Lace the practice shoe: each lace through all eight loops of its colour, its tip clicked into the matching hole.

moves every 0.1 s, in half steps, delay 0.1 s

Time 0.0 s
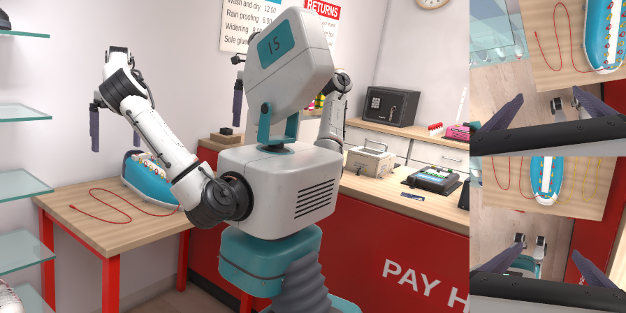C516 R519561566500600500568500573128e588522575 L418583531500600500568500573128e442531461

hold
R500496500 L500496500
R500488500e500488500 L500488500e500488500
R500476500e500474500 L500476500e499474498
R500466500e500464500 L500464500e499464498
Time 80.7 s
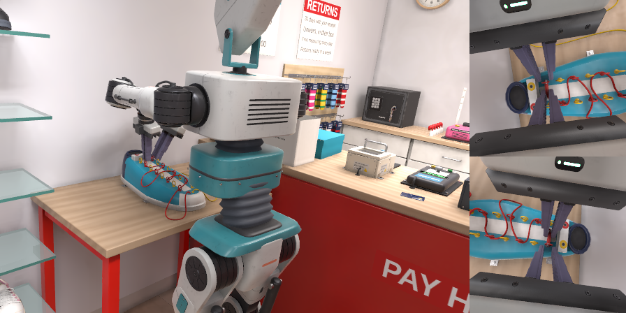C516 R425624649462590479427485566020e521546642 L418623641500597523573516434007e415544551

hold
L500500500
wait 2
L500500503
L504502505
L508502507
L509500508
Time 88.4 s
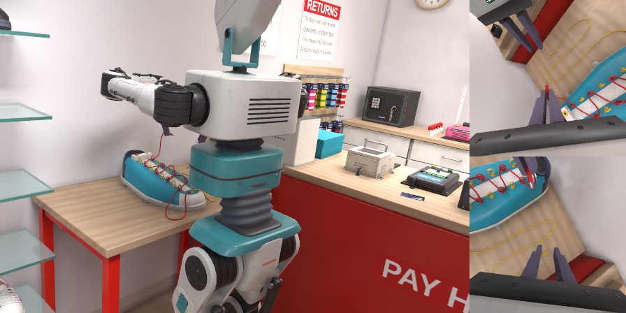C516 R471610682468594513486482597030e561531649 L435596657511584553522550416007e412537548

R514544509492534496500 L468498484492514529500
R510544507492534499500 L468500484492514529500e507474502
R510544507492536499500 L468498484493516530500
R510544507493536498500 L468500484493516530500
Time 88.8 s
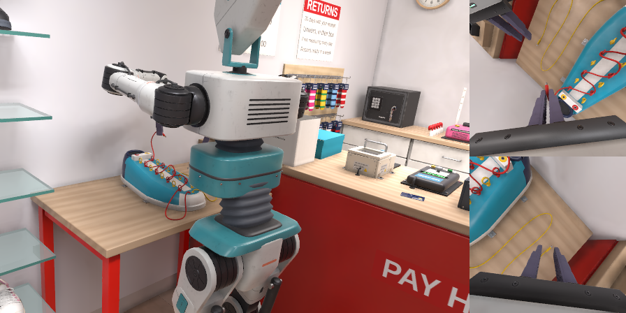C516 R474619685474595515512488599030e559533649 L427596653497588547501547412007e413532549

R508544507493534498500 L468500484493514530500
R508544507493534498500 L468502484493514530500
R508544507493534498500e476512501 L468504484492516529500
R506544505492534499500e471514502 L467506482490516530500
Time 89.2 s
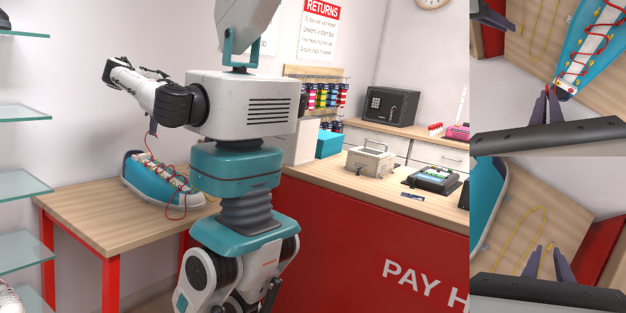C516 R476629686480597515538493592030e555537650 L420596650481588543480540411007e413528549

R506544505492534499500 L468508484493514530500
R508546504493534498500 L472514486493514530500
R508544507493534498500 L472518486493516530500
R506536505493528498500 L475522486493516530500
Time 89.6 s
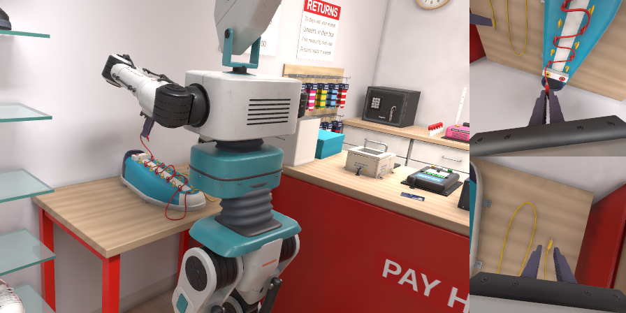C516 R477639687485598514561498579030e549541650 L413598646466585541461527412007e414526549

R504526502494520499500 L479526488492514529500e510496507
R501512502498512501500 L483530490492514529500
R501504502500504500500 L484528492494514529500
L487526492494512525500
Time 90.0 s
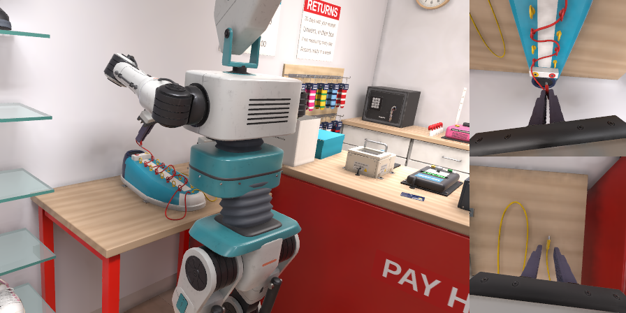C516 R478645688488599512573500568030e546545649 L408604644452578541446511416007e416526550

L491520494494510519500
L495518496
L499516498
L500510500
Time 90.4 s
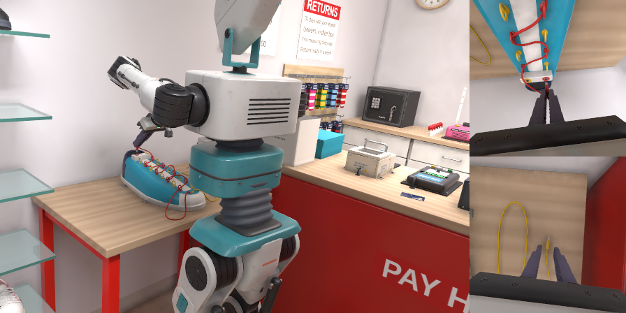C516 R478646688488599512573500568030e546545649 L406609642444572542440500420007e417528552

hold
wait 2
L498502501
L498504501
L498508501
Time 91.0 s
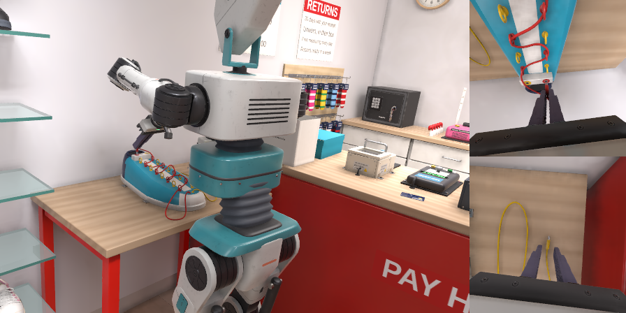C516 R478645688488599512573500568030e546545649 L406610642444572542440500420007e417529552

L500512500
L500516500
L500516500
L497512500
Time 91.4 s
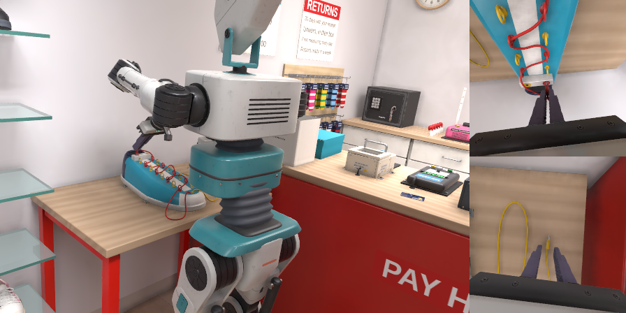C516 R478645688488599512573500568030e546545649 L406612643444572542440500420007e417530552

hold
hold
L497514500
L497520500
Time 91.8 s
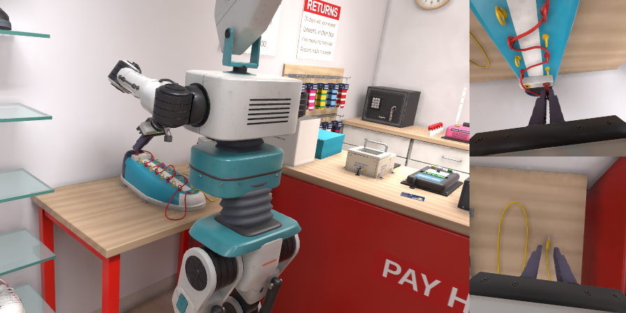C516 R478645688488599512573500568030e546545649 L406613643444572542440500420007e417531552

L497522500
L499522498
L499524498
hold
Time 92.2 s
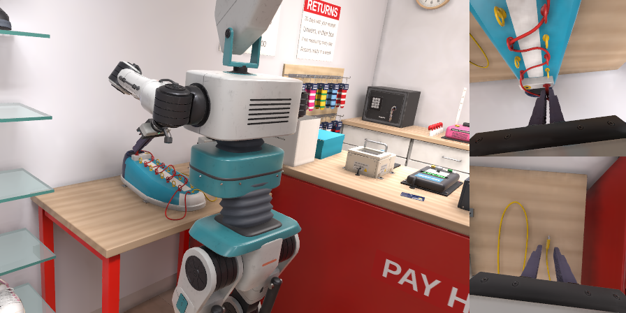C516 R479645688488599513573500568030e546545649 L406614643444571543440500420007e418532553

hold
L499516498
L499508498
L499502498
L499498498
